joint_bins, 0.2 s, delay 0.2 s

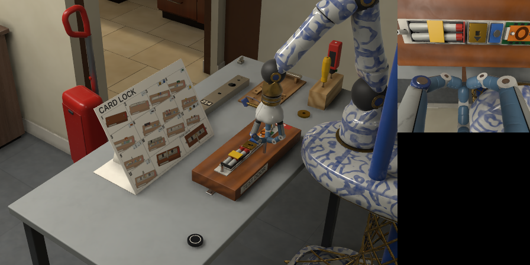R joints -54 8 -11 134 3 37 160, 283 218 124, 0 0 -100, -48 -88 -1, 5, tips 0 -12 132, 11 7 133, -6 3 131. Torso joints 581. Base. Camera -428 1508 1151, 50 -66 -56, -79 -61 0

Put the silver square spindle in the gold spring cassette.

136 134 125 120 130 131 117 0 128 128 128 128 128 128 128 128 128 128 128 128 128
